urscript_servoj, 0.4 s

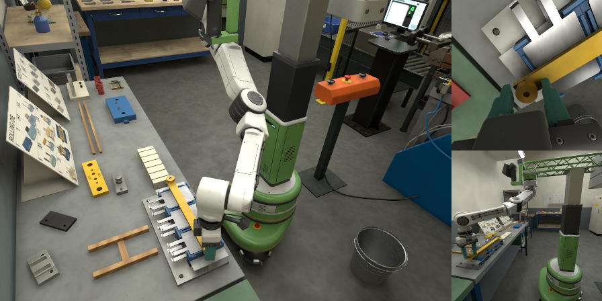R joints -86 67 75 38 -64 -80 74, 626 563 92, 1 -1 -100, -42 -91 0, 43. Torso joints 585. Base. Camera 868 1013 841, -41 -68 -61, -87 48 5
servoj([-1.4997, 1.1633, 1.3077, 0.6596, -1.1255, -1.4030, 1.2930])
rq_move(139)
set_torso([0.585])
set_base([0.000, 0.000, 0.0000])

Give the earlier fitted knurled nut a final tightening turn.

servoj([-1.5454, 1.1695, 1.2824, 0.7826, -1.0965, -1.4751, 0.8873])
set_base([0.000, 0.000, 0.0001])
